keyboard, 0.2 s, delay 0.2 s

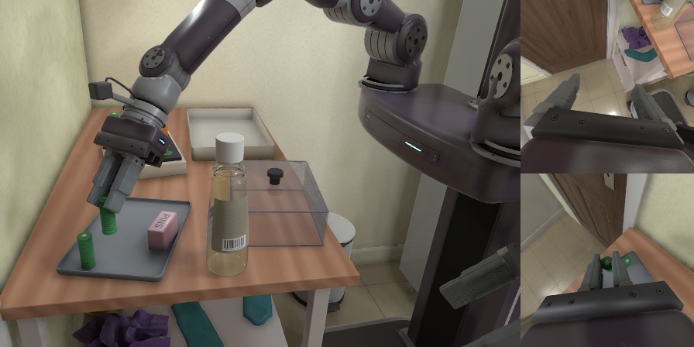R -209 312 539, -29 72 -63, -91 0 42, 21. L 224 310 321, -68 73 11, 26 11 96, 94. Camera 440, 2 43 90, 100 -5 0

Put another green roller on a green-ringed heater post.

R> a6 r10 w45 e5 x6
